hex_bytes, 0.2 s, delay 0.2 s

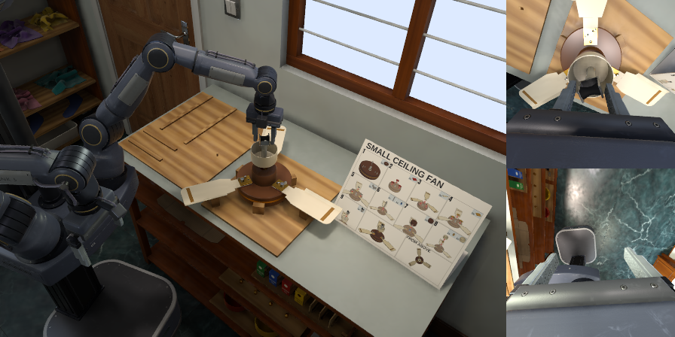R -346 801 602, 0 100 0, -39 0 -92, 110. L 29 943 1121, -1 100 -1, 96 0 -28, 48. Base. Camera 1201, -1 69 72, 100 1 0

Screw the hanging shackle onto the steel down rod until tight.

8008008008008008000007FC7FE800800800800EE6800800800
